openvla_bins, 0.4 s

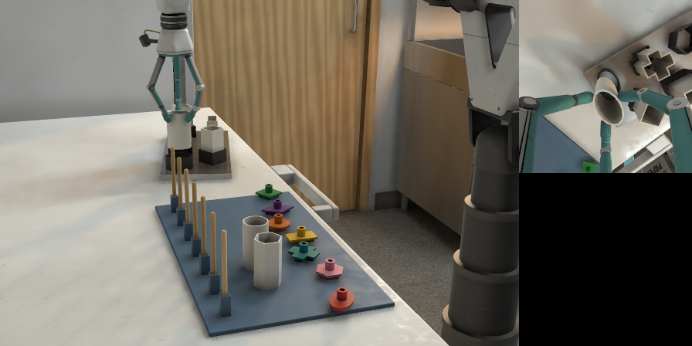R -189 -132 1586, 0 94 34, 83 -20 53, 38, tips 0 -24 199, 22 13 200, -22 13 199. Base. Camera 1425, 0 -94 -34

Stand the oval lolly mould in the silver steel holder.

128 129 129 127 129 130 33 128 128 128 128 128 128 128 129 128 128 128 128
